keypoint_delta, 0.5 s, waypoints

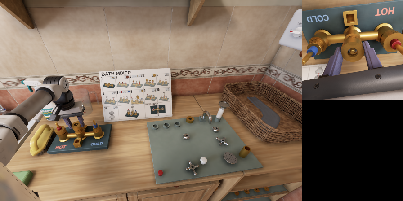R -359 481 436, 0 100 0, -97 0 -24, 41. Base. Head 28 37. Camera 1473, 0 61 80, 100 0 0

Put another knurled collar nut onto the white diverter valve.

R500514500490499498509499503 B500500500
